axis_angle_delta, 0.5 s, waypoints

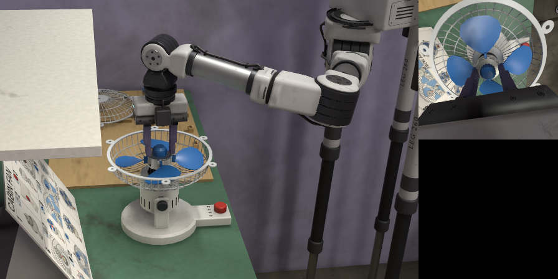R 751 -3 199, -1 0 -100, -96 30 0, 42. Base. Camera 1358 1205 930, -46 -76 -46, -87 50 4

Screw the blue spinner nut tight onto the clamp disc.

position: 0.0 0.0 0.0; rotation: 0.00 0.00 1.00 31.9; gripper: 1.8
base: 0.0 0.0 0.0
